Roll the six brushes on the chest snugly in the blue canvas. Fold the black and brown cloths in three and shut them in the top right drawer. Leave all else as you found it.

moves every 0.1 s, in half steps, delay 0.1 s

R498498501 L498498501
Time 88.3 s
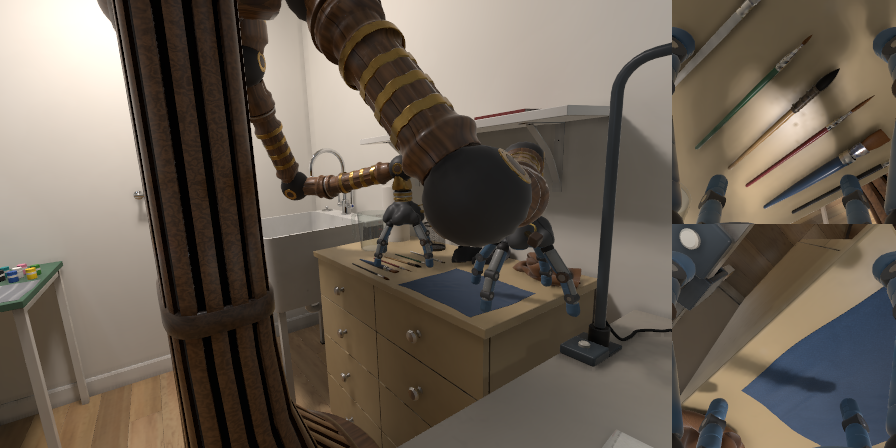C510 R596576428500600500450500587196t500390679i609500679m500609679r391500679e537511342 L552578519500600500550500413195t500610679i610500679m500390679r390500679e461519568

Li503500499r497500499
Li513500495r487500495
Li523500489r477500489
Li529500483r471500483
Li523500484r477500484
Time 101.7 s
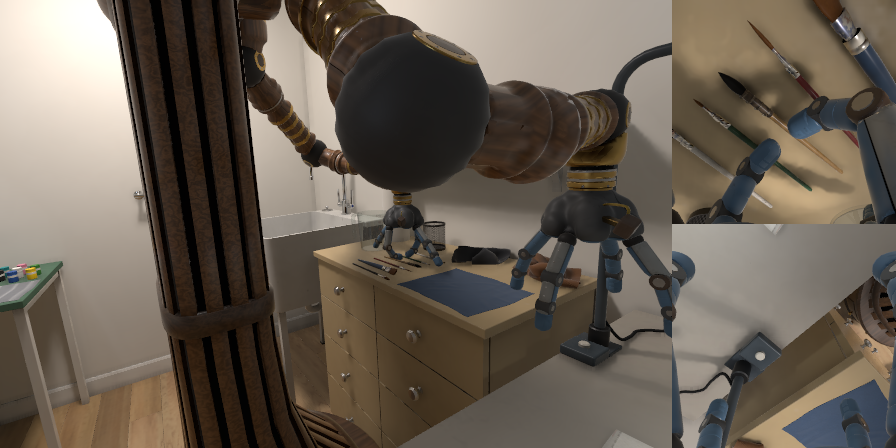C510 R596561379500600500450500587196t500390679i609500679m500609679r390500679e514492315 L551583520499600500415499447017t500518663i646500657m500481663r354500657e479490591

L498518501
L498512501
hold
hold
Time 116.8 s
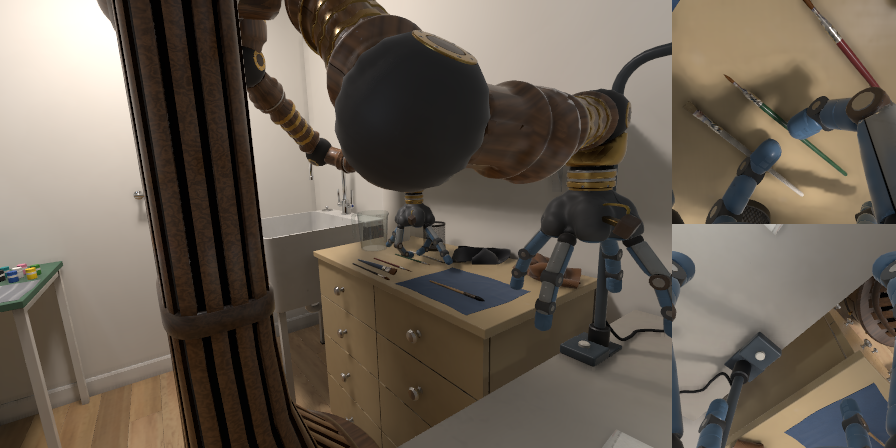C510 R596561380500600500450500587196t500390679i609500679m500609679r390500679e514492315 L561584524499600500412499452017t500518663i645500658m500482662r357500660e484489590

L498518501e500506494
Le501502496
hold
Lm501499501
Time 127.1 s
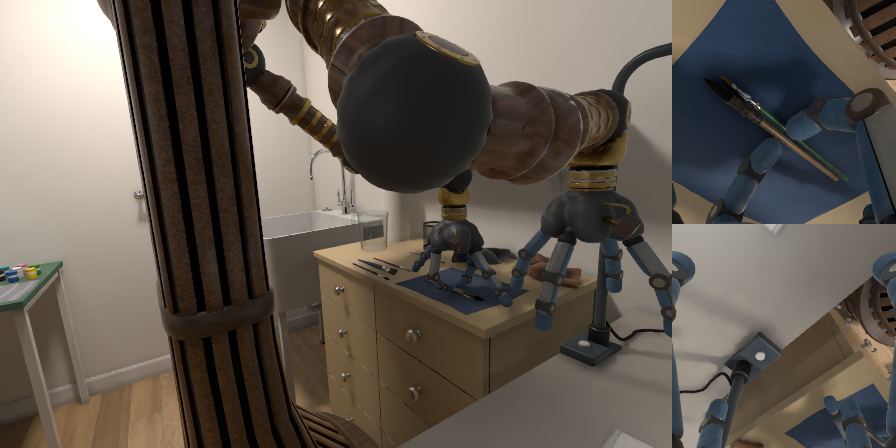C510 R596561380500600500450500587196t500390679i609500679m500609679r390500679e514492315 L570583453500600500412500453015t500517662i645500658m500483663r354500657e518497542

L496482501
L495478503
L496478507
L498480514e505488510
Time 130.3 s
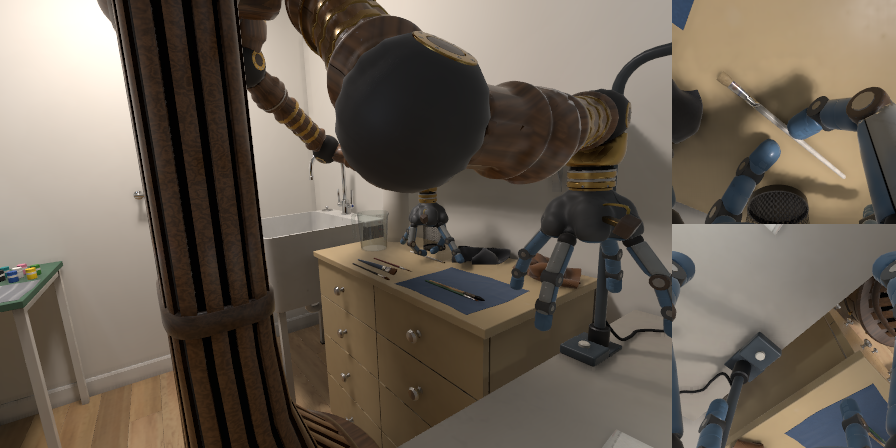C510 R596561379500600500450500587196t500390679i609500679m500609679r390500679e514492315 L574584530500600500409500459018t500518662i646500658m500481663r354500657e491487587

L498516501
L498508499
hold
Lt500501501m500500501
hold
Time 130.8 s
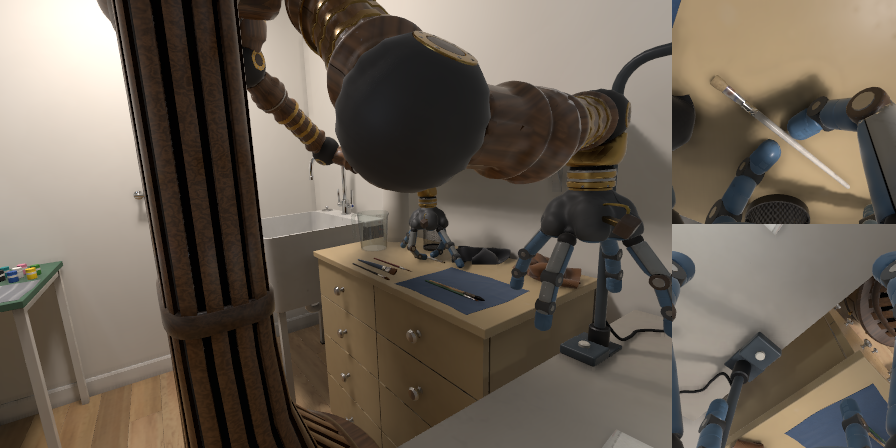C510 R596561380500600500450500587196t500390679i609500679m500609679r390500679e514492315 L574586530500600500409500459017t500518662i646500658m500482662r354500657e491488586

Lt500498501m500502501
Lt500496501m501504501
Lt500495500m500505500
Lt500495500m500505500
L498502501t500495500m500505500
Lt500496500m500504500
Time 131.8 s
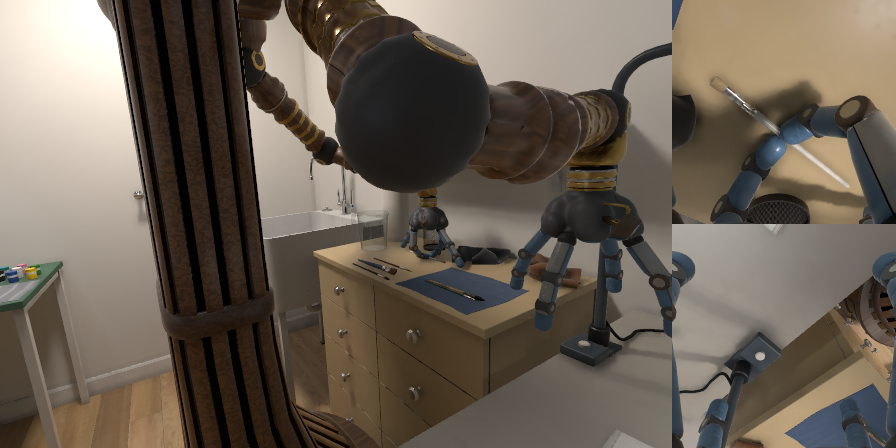C510 R596561379500600500450500587196t500390679i609500679m500609679r390500679e514492315 L574586529500600500409500459001t500510663i646500658m500489663r354500658e491488586

L496500501t500497498i492500506m500505497r508500506
L496492501t500497499i492500506m500504498r508500506
L498486501i492500506m500504498r508500506
L498482501i492500505r508500505
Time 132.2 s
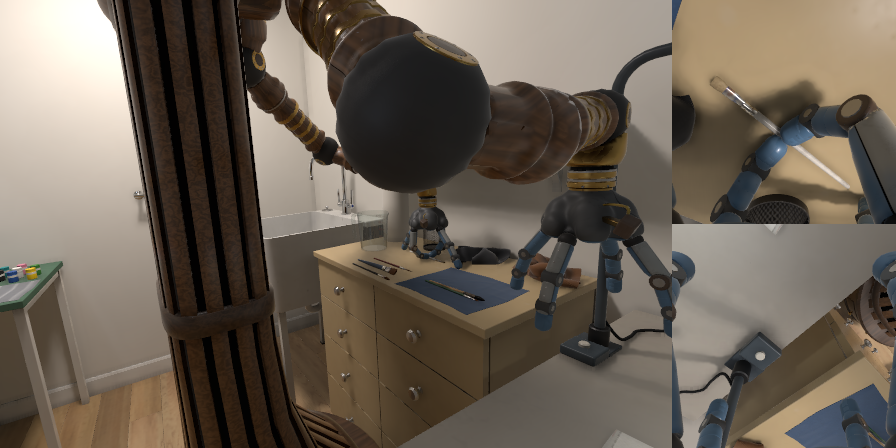C510 R596561380500600500450500587196t500390679i609500679m500609679r390500679e514492315 L574585530500600500409500459000t500509662i635500666m500490662r365500666e491488587

L498480499i492500505r508500505
L498478499i492500505r508500505
L498480499i494500504r508500505e507488504
L498488501i494500504r507500504
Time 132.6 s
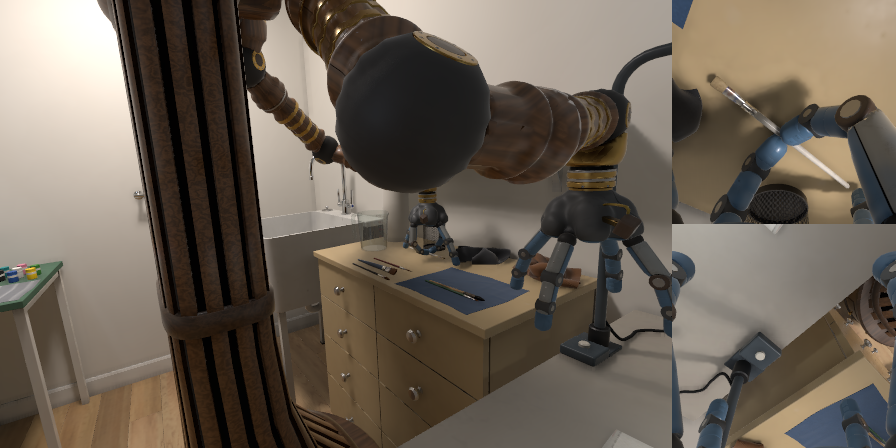C510 R596561380500600500450500587196t500390679i609500679m500609679r390500679e514492315 L574581529500600500409500459000t500509662i625500672m500490662r375500672e491486588

hold
hold
Li501500499r499500499
hold
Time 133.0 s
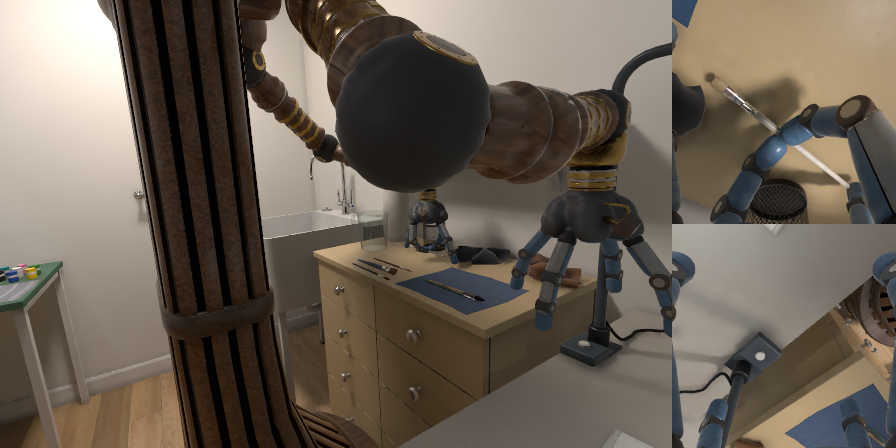C510 R596561380500600500450500587196t500390679i609500679m500609679r390500679e514492315 L574580529500600500409500459000t500509662i622500674m500490662r379500674e491486588

hold
hold
Li501500499r499500499
Li501500499
Lr499500499
Li501500499r498500499
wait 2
L497494495i504500497r497500498
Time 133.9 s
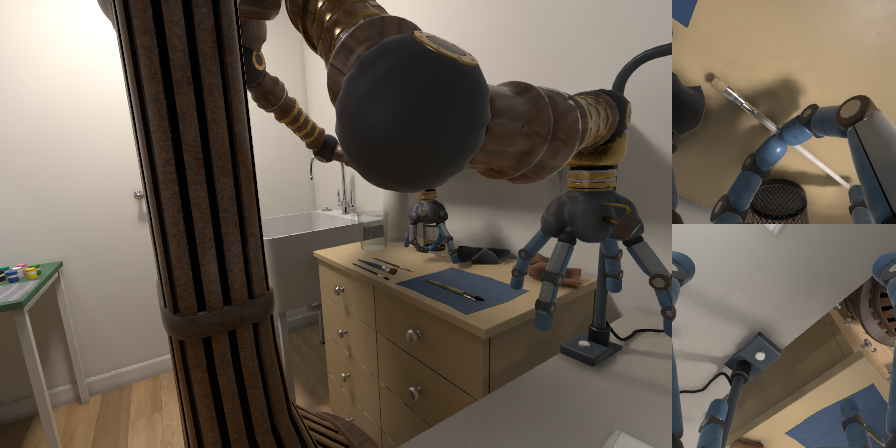C510 R596561380500600500450500587196t500390679i609500679m500609679r390500679e514492315 L574580529500600500409500459000t500509662i625500672m500490662r375500672e491486588

L498490487
L495488480i505500497r497500498
L495486476i505500496r497500498
L494482469i505500497r496500497
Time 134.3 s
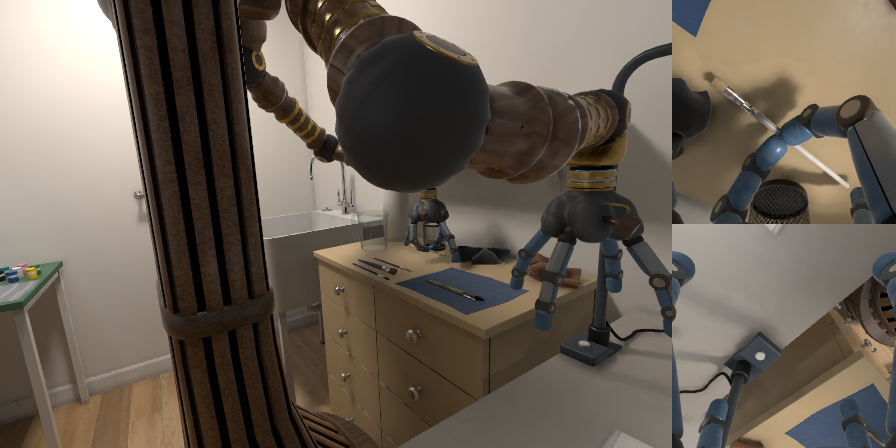C510 R596561380500600500450500587196t500390679i609500679m500609679r390500679e514492315 L574578526500600500409500459000t500509662i629500669m500490662r373500670e492486587

L496482465i505500497
L493486458
L493490452e522502481
L494494448e525502478
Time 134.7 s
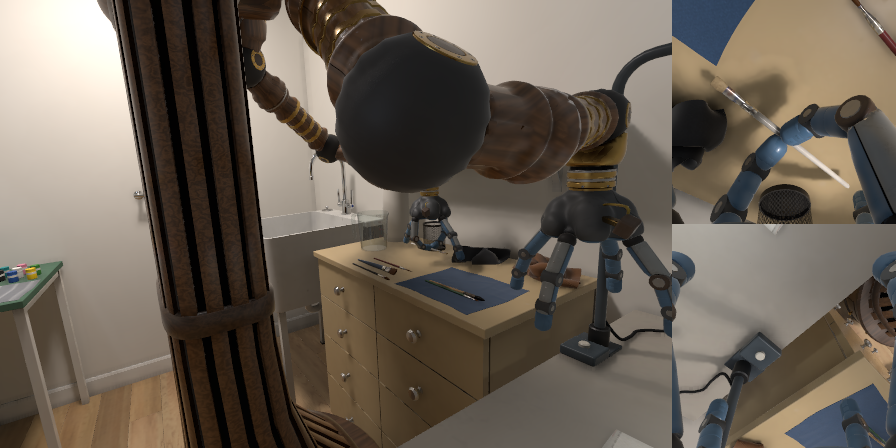C510 R596561380500600500450500587196t500390679i609500679m500609679r390500679e514492315 L573575516500600500409500458000t500509662i634500665m500490662r369500668e496487584

L493494446500498500500e524506474
L492494443e523510471
L492496441498498499500e523510471
L492498441498498499500
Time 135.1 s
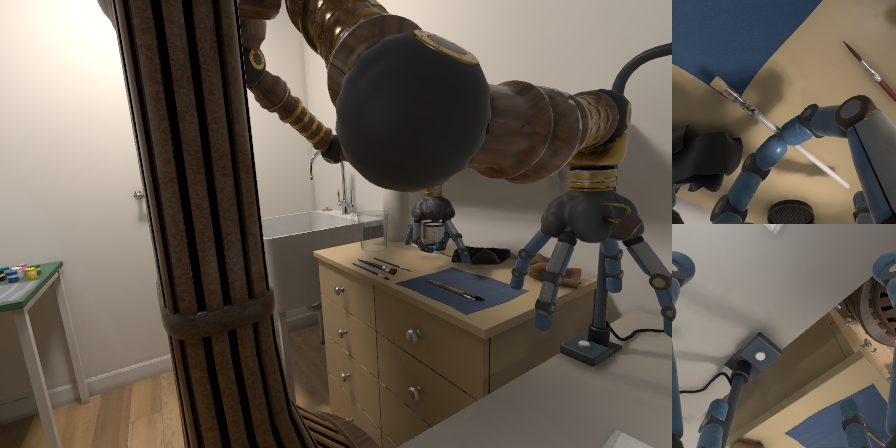C510 R596561380500600500450500587196t500390679i609500679m500609679r390500679e514492315 L572574505500600500410500457000t500509662i634500665m500490662r369500667e501488578

L493496444
L492496443500498500500
L492498441
L492498441e525508464
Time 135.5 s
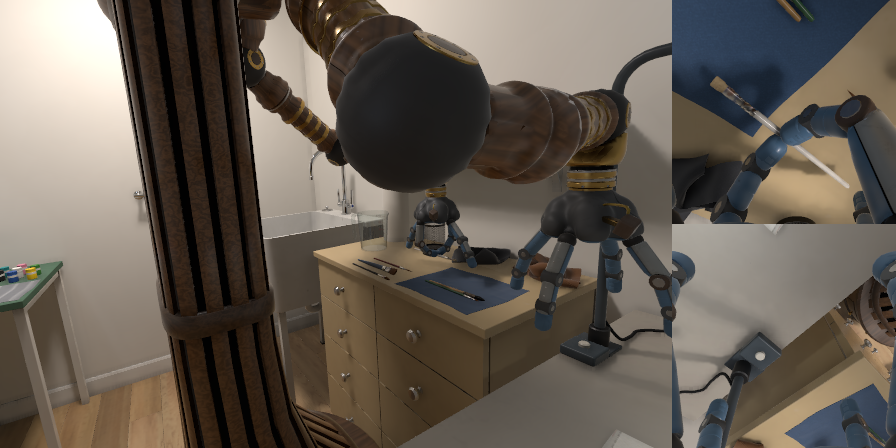C510 R596561380500600500450500587196t500390679i609500679m500609679r390500679e514492315 L571574493500600500410500456000t500509662i634500665m500490662r369500667e505491571

L492498441498498499500e527504466
L492498443
L490498443500498500500
L488498442
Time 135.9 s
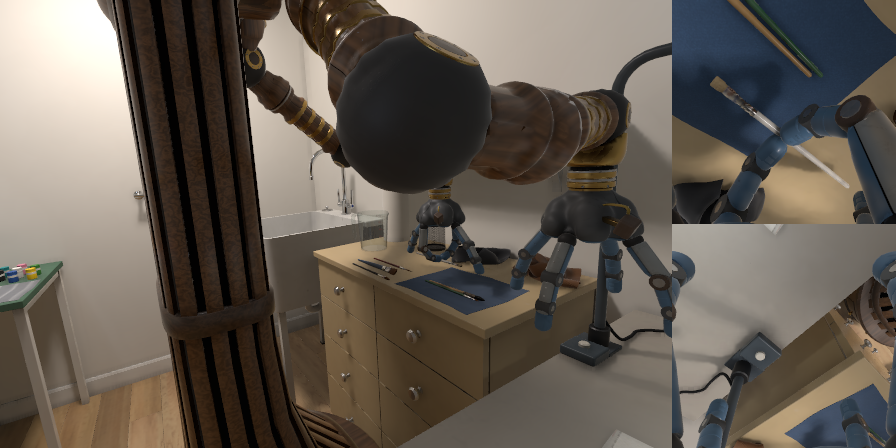C510 R596561380500600500450500587196t500390679i609500679m500609679r390500679e514492315 L570574478499600500411499454000t500509662i634500665m500490662r369500667e511492563

L486500440
L485504437499500498500
L482506439e519506458
L485508446
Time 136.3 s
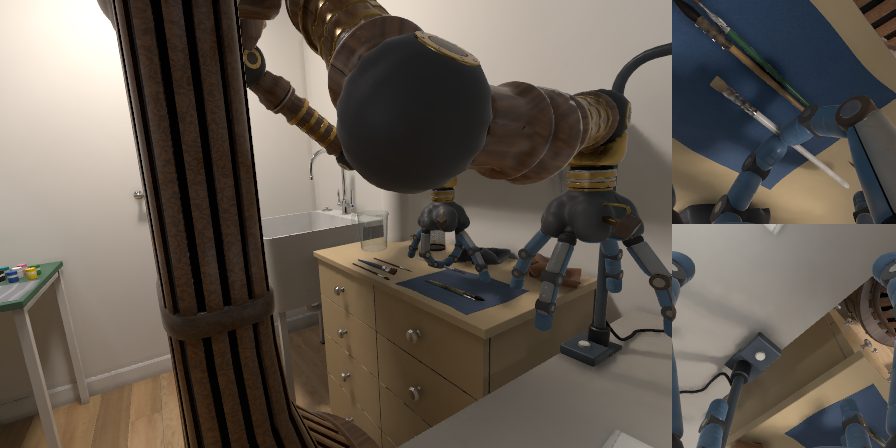C510 R596561379500600500450500587196t500390679i609500679m500609679r390500679e514492315 L567575464500600500411500454000t500509662i634500665m500490662r369500667e514495554

L491510452
L499512462
L502514471
L504520480
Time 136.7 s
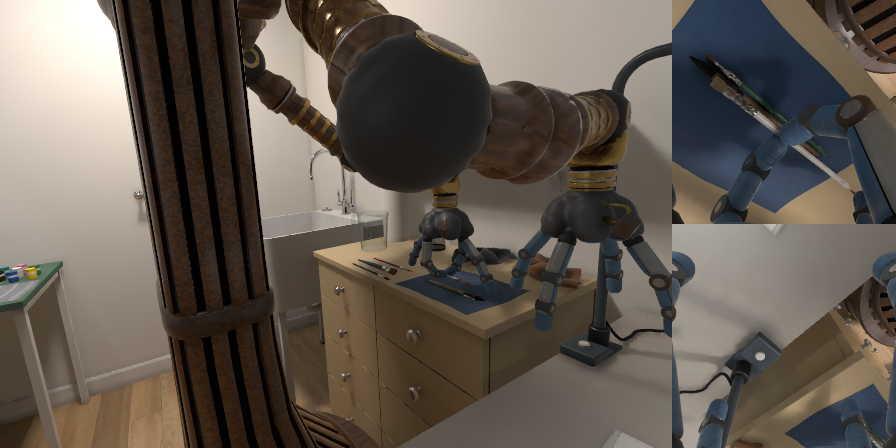C510 R596561379500600500450500587196t500390679i609500679m500609679r390500679e514492315 L567577456500600500411500454000t500509662i635500665m500490662r369500667e517496547

L503524488
L501522496
L498516499
L496508499e506498495
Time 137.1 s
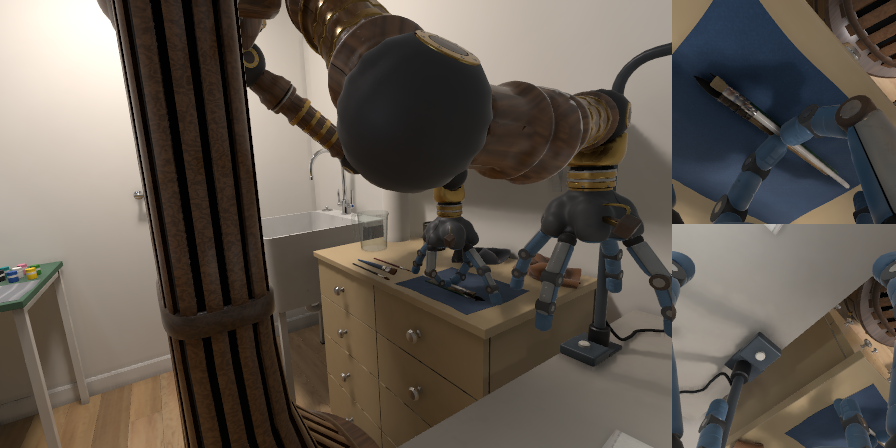C510 R596561380500600500450500587196t500390679i609500679m500609679r390500679e514492315 L568582454500600500411500454000t500509662i635500665m500490662r369500667e517498544

hold
hold
L498498501
L498498501500500500500t500498499i502500498m500503498r497500498
Lt500499499i501500499m500501499r499500499
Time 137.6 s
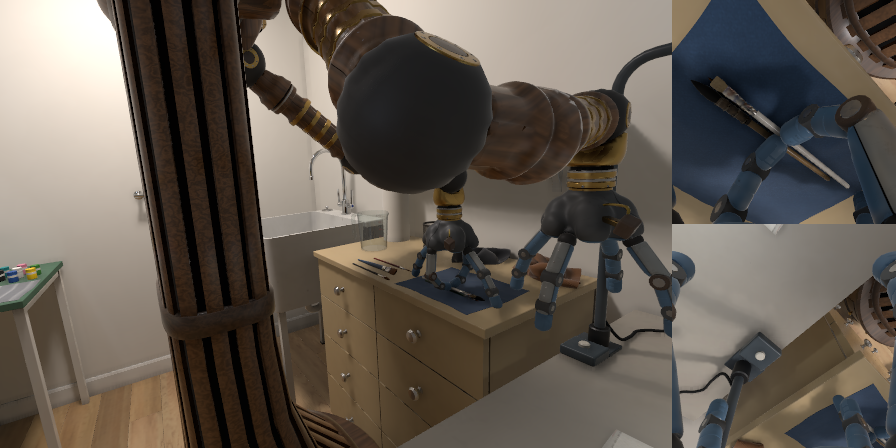C510 R596561380500600500450500587196t500390679i609500679m500609679r390500679e514492315 L567583454500600500411500454000t500509662i635500665m500490662r368500667e517498544

Lt500501500i500500501m500499500r501500500
Lt500502500i499500501m500498500
Lt500503500m500498500r501500501
Lt500507500i504500497m500493500r495500498
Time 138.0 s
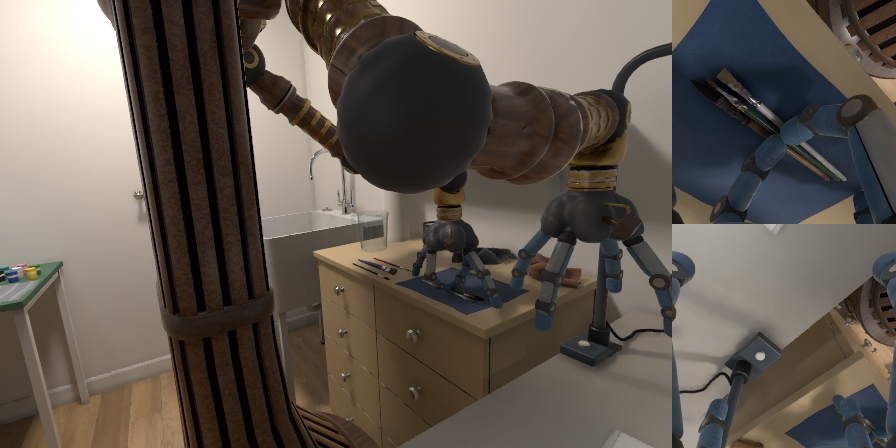C510 R596561380500600500450500587196t500390679i609500679m500609679r390500679e514492315 L567583454500600500411500454004t500512662i635500666m500488662r369500667e517497544

Li507500495r489500494
Lt500505501m500496501r492500495
Li505500497m500498501r493500495
Li504500497r494500496
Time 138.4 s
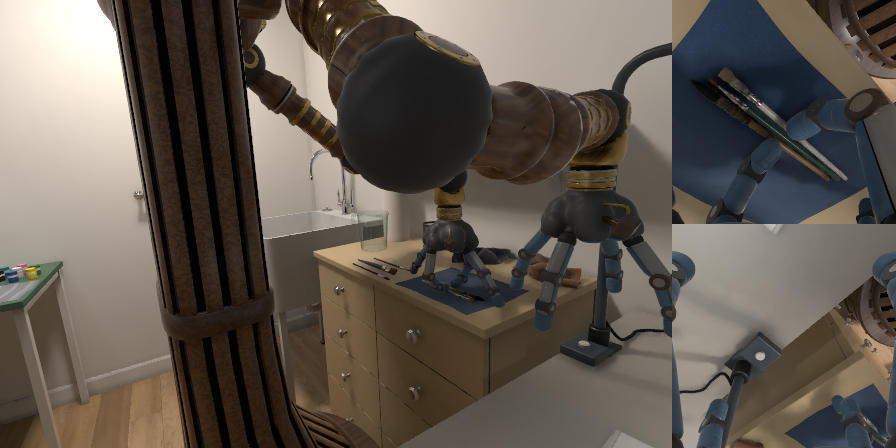C510 R596561380500600500450500587196t500390679i609500679m500609679r390500679e514492315 L567583454500600500411500454015t500517663i643500660m500483663r358500661e517497544

Li504500497r495500496
hold
hold
L498490501t500505500m500495500r496500497
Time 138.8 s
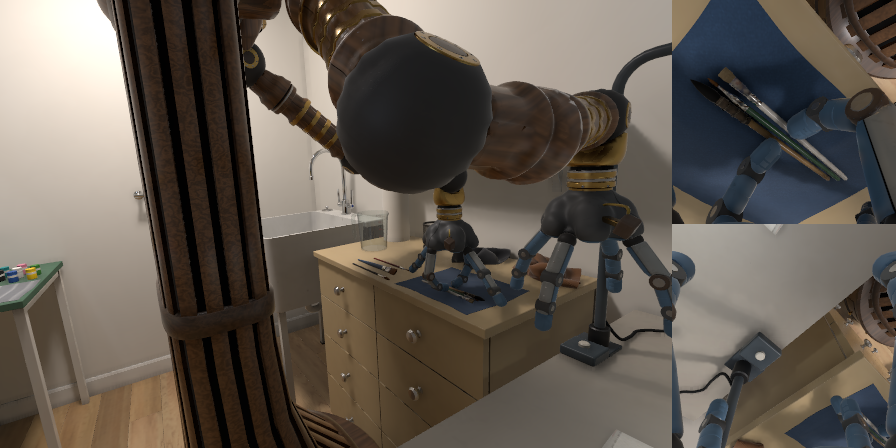C510 R596561380500600500450500587196t500390679i609500679m500609679r390500679e514492315 L567583454500600500411500454016t500518663i646500657m500482663r358500661e517497544

L498482501
L497478503m500496500r497500497
L494476507t500501500
L490476512
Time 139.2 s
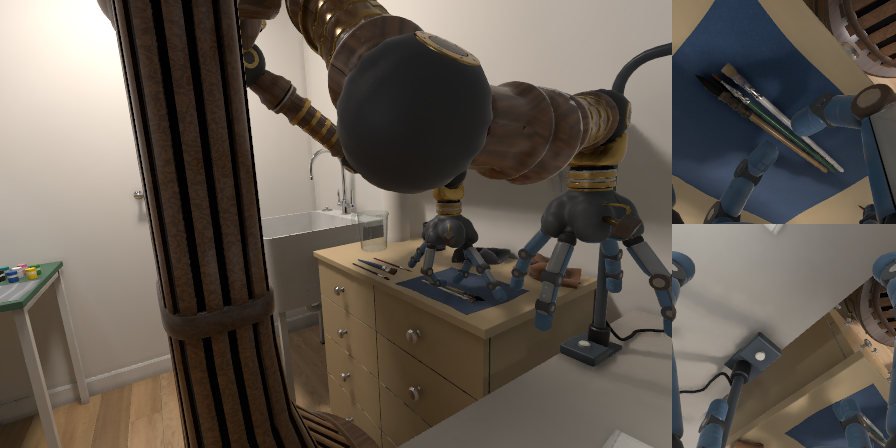C510 R596561380500600500450500587196t500390679i609500679m500609679r390500679e514492315 L567579454500600500411500454025t500522663i646500657m500478663r354500657e517497546

L486478521
L478480533
L471482544e484494541
L466488546
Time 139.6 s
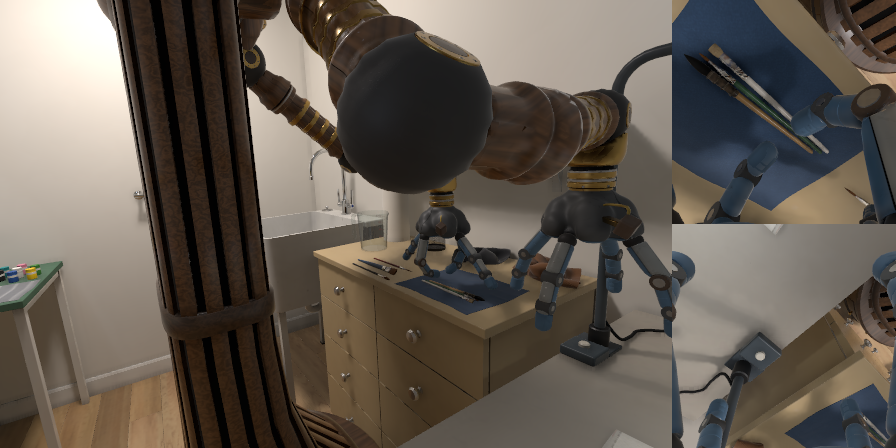C510 R596561380500600500450500587196t500390679i609500679m500609679r390500679e514492315 L563574461500600499411500454025t500522663i646500657m500478663r354500657e514496553

L465492548
L465496548501498502500
L468498547501496502500e472500540
L468500547e472496540
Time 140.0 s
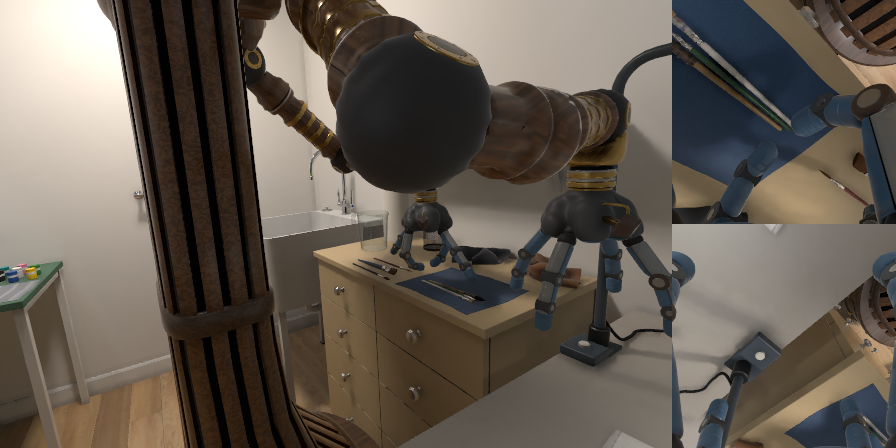C510 R596561380500600500450500587196t500390679i609500679m500609679r390500679e514492315 L555573472500600499412500453025t500522663i646500657m500478663r354500657e506497563

L467500549500498500500e467498540
L467500549500496500500e465498540
L467498549
L467498549501498502500
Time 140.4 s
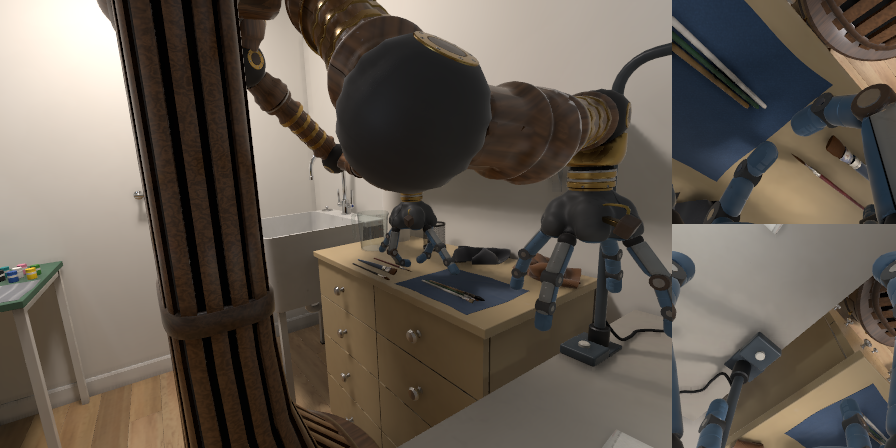C510 R596561380500600500450500587196t500390679i609500679m500609679r390500679e514492315 L549573482501600499413500451025t500522663i646500657m500478663r354500657e498496573

L468500547501498502500
L468500547502496501500
L468500547e466488538
L468498547500498500500e466484538
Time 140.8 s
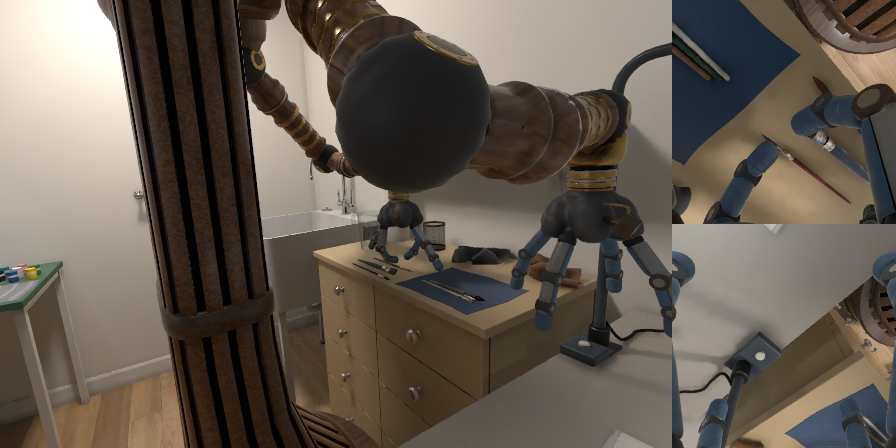C510 R596561380500600500450500587196t500390679i609500679m500609679r390500679e514492315 L541574493501600500414500449025t500522663i646500657m500478663r354500657e489495582

L468498547e463488535
L467504549501498502500e461488534
L465510548e461486534
L468516547
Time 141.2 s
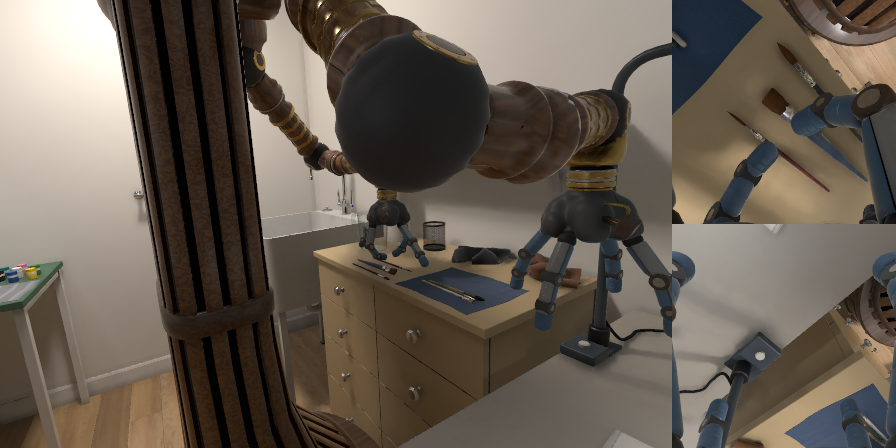C510 R596561380500600500450500587196t500390679i609500679m500609679r390500679e514492315 L535575502500600500414500449025t500522663i646500657m500478663r354500657e480492590

L471522542500500500500
L479524529
L486526519
L493526508
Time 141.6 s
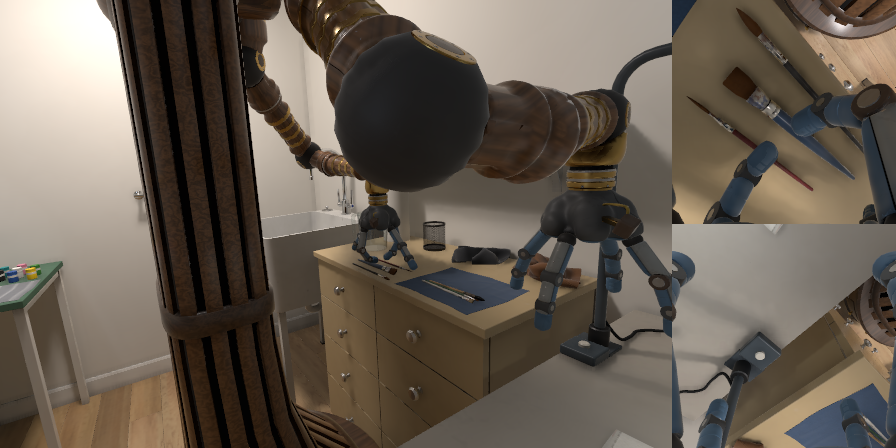C510 R596561380500600500450500587196t500390679i609500679m500609679r390500679e514492315 L530581509500600500414500448025t500522663i646500657m500478663r354500657e472491593

L495526503
L498522501
L498518501
hold
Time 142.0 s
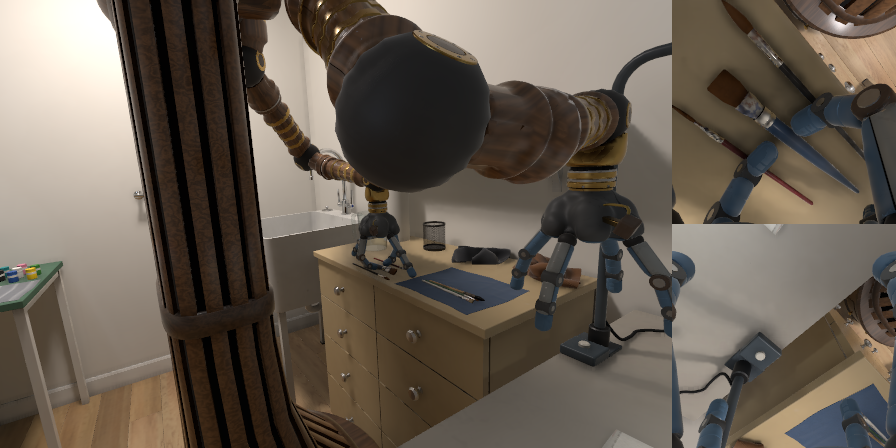C510 R596561380500600500450500587196t500390679i609500679m500609679r390500679e514492315 L530585509500600500414500449025t500522663i646500657m500478663r354500657e471493593

hold
hold
hold
Lt500499500m500502500
Lt500495500m500505500
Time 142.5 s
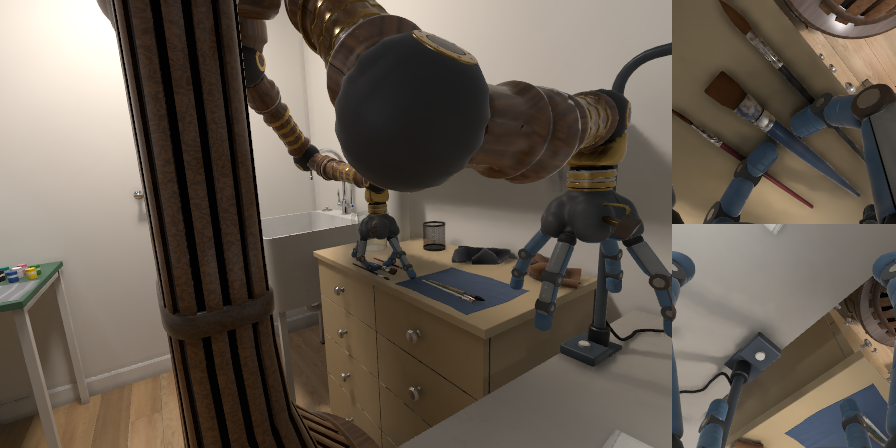C510 R596561380500600500450500587196t500390679i609500679m500609679r390500679e514492315 L530585509500600500414500449024t500522663i646500657m500478663r354500657e471493592

hold
Lt500495500m500505500
Lt500495500m500505500
Lt500495500m500505500
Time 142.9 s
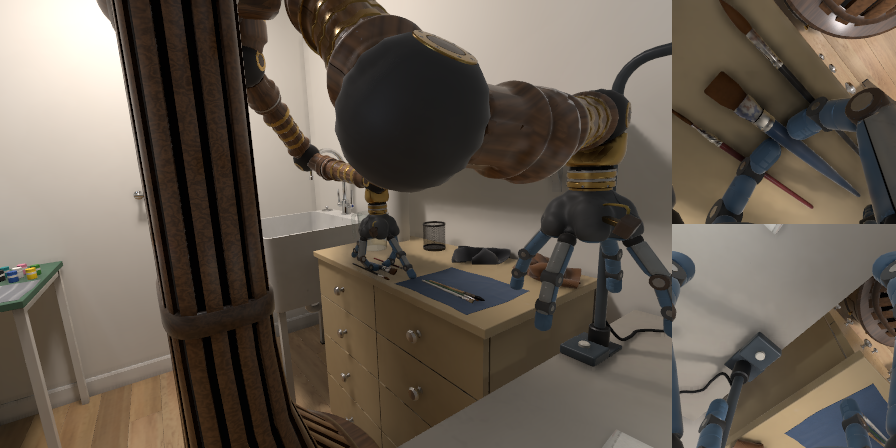C510 R596561380500600500450500587196t500390679i609500679m500609679r390500679e514492315 L530586509500600500414500449014t500516663i646500657m500483663r354500657e471493592

Lt500500499m500501499
Lt500499498i497500503m500504497r503500503
Lt500498497i493500506m500505495r507500506
Lt500496498i493500506r507500506
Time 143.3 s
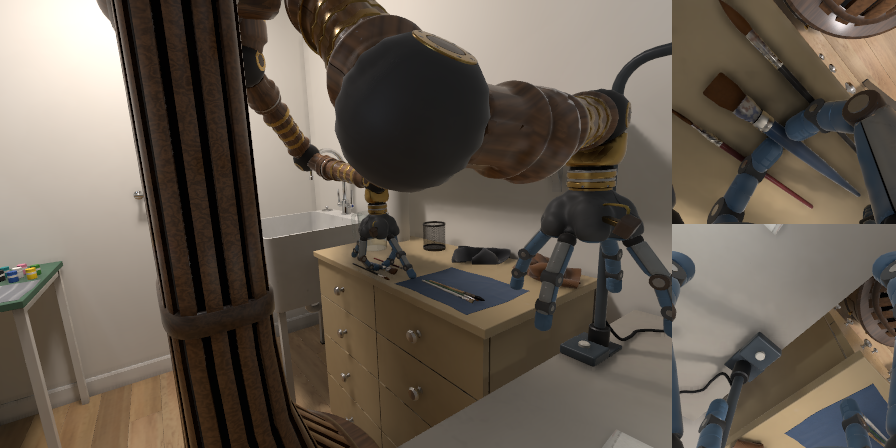C510 R596561380500600500450500587196t500390679i609500679m500609679r390500679e514492315 L530586509500600500414500449012t500516663i645500659m500484663r355500658e471493592

Li492500506m500504497r508500506
Li492500506r508500506
Lt500497498i492500506m500504498r508500506
Li492500506r508500505
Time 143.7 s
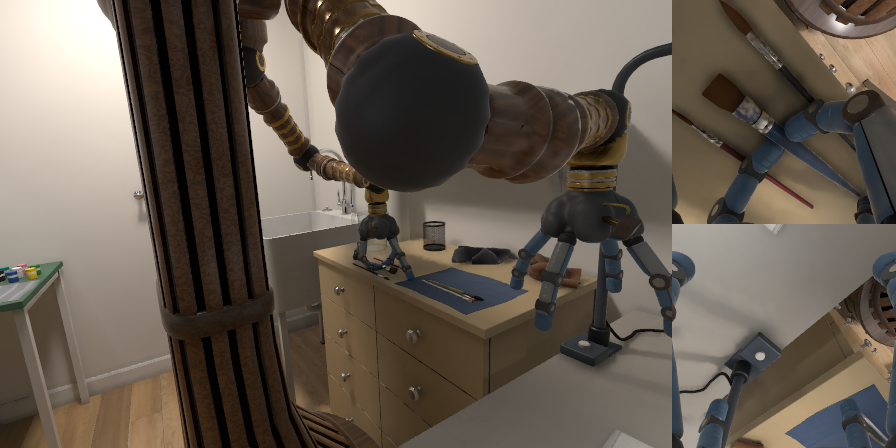C510 R596561380500600500450500587196t500390679i609500679m500609679r390500679e514492315 L530585509500600500414500449010t500515663i637500665m500485662r364500665e471493593

L498502501i501500499r497500498
Lm500505497
hold
Li501500499
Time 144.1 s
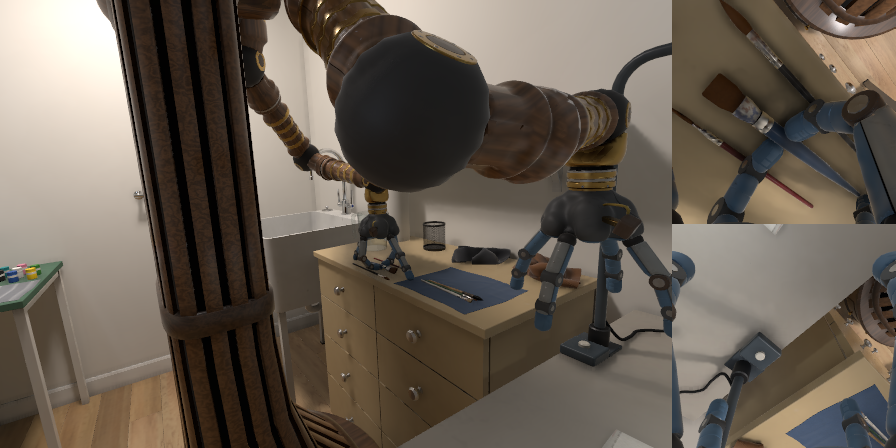C510 R596561380500600500450500587196t500390679i609500679m500609679r390500679e514492315 L530586509500600500414500449010t500515663i638500664m500485662r361500664e471493593

Li501500499r499500499
Li501500499
Li501500499
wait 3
L498492501
L498484501
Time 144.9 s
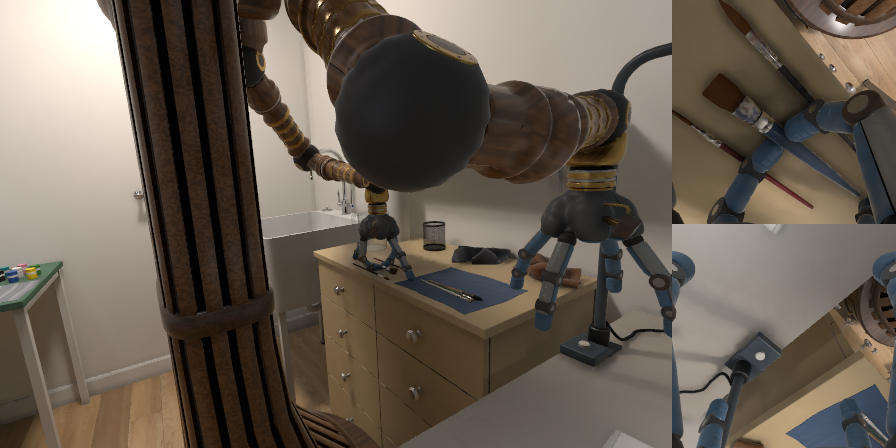C510 R596561380500600500450500587196t500390679i609500679m500609679r390500679e514492315 L530586509500600500414500449010t500515663i639500663m500485662r360500663e471493593

L498480499e509490505
L498480499
L499480502
L499482502
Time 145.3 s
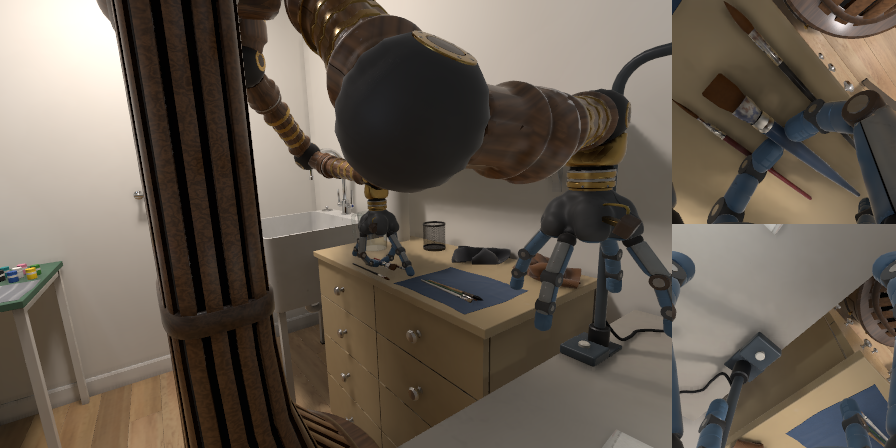C510 R596561380500600500450500587196t500390679i609500679m500609679r390500679e514492315 L530581509500600500414500449010t500515663i639500663m500485662r360500663e472491594

hold
L496496499
hold
hold
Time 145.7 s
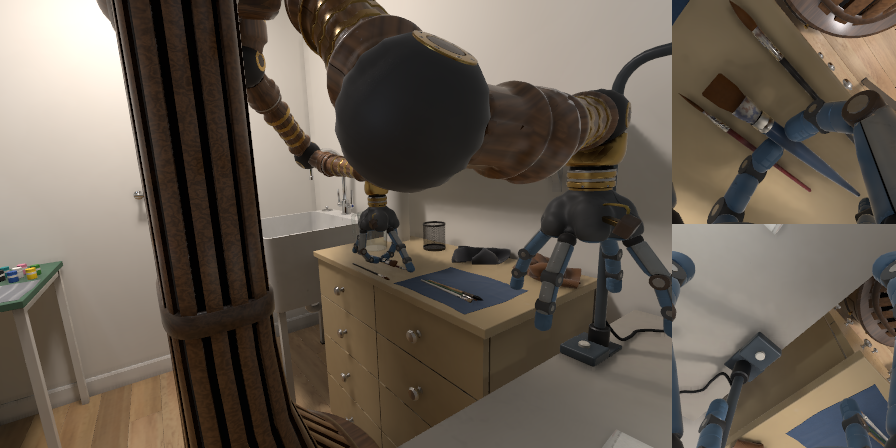C510 R596561380500600500450500587196t500390679i609500679m500609679r390500679e514492315 L530580509500600500414500449010t500515663i639500663m500485662r360500663e472491594

L501496496
L507492492
L511488484
L516484480
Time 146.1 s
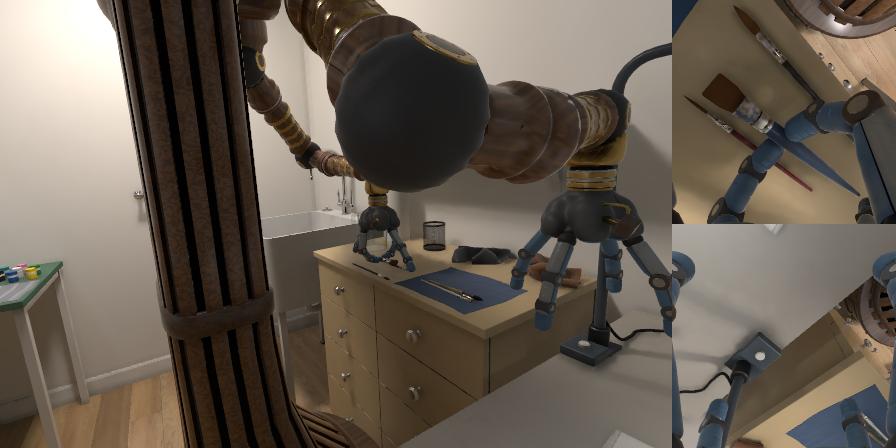C510 R596561380500600500450500587196t500390679i609500679m500609679r390500679e514492315 L532578507500600500414500449010t500515663i639500663m500485662r360500663e474492593

L517484476
L520484473
L525488466e538506476
L528492462e542506471
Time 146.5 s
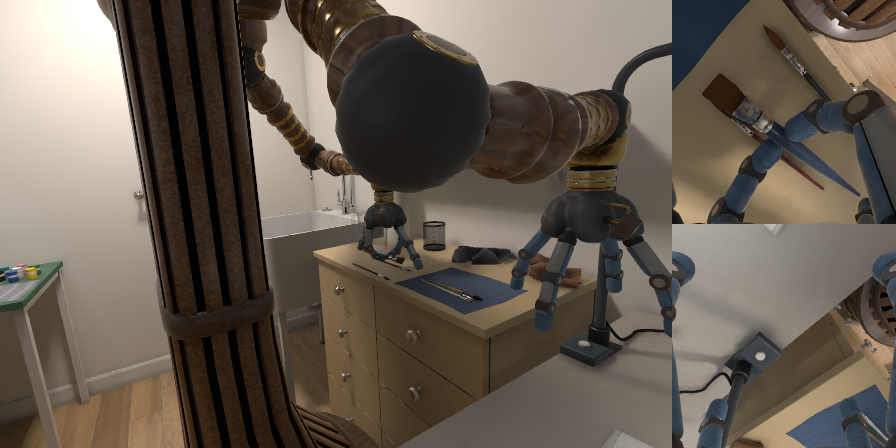C510 R596561380500600500450500587196t500390679i609500679m500609679r390500679e514492315 L537575501500600500414500449010t500515663i639500663m500485662r360500663e481493588

L531494459e543510467
L533494458e542510462
L533496458e540510462
L533496458e540508462
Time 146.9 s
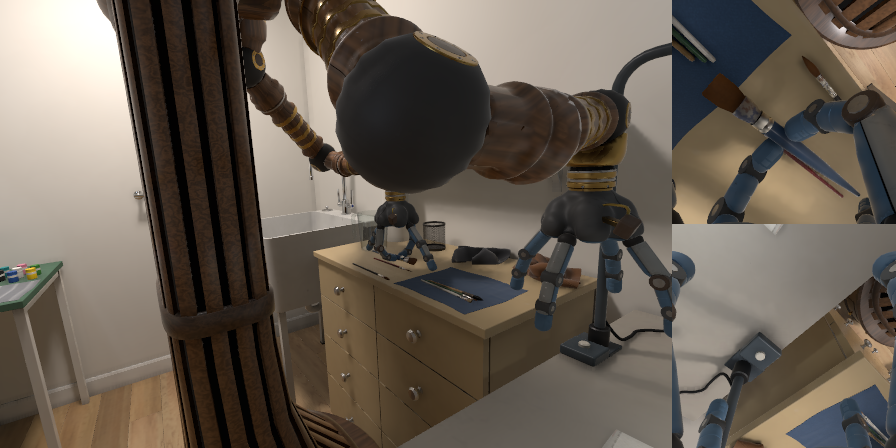C510 R596561379500600500450500587196t500390679i609500679m500609679r390500679e514492315 L545574492499600500414500448010t500515663i639500663m500485662r360500663e491495580

L532498455e541508460
L534496456e541506460
L534496456e539504459
L533498458e537502459
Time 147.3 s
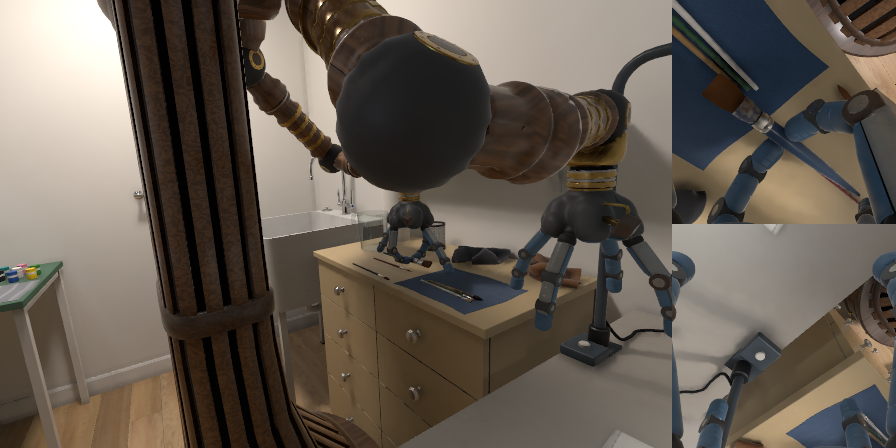C510 R596561380500600500450500587196t500390679i609500679m500609679r390500679e514492315 L552574483499600500414499449010t500515663i639500663m500485662r360500663e500496571

L533498458e537500459
L534498456e538500457
L534498456e536498456
L535500458e534498456
